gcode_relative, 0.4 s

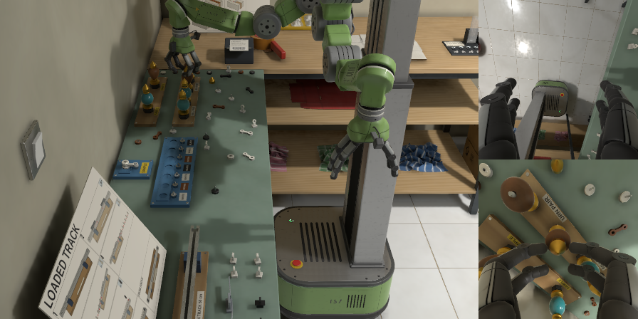R 560 -218 95, 0 0 -100, -77 64 1, 29, tips 19 -22 130, 18 23 131, -18 22 131, -18 -22 130. L 54 565 210, 0 0 -100, 100 7 0, 126, tips 18 74 147, 18 -74 147, -18 -74 147, -18 74 147. Base. Camera 348 1728 1016, 0 -83 -56, -100 0 -1

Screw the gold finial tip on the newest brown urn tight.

T1 G91 G1 X-1.8 Y1.2 Z0.0 A0.0 B0.1 C7.9 S28.9
T2 G91 G1 X-0.3 Y-0.1 Z0.1
